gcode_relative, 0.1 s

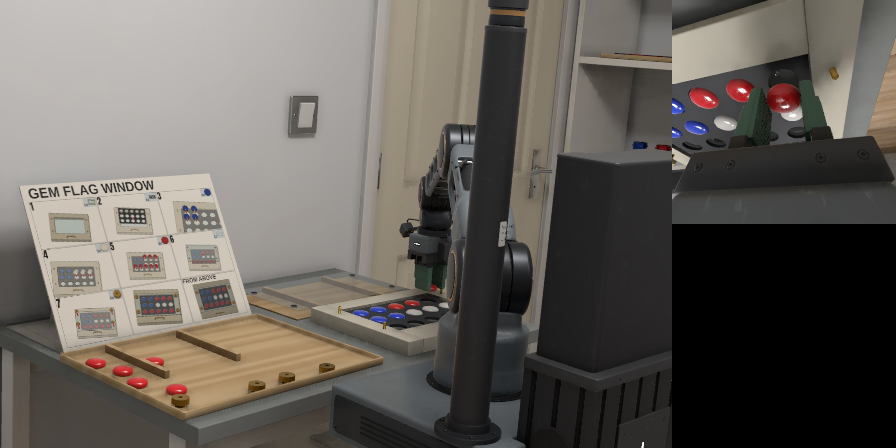R 507 -379 62, -1 0 -100, -3 -100 0, 32. Base. Camera -876 1196 561, 72 -67 -18, -67 -74 7

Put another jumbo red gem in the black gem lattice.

G91 G1 X-0.5 Y-0.3 Z-7.0 A-0.1 B-0.5 C0.5 S26.1
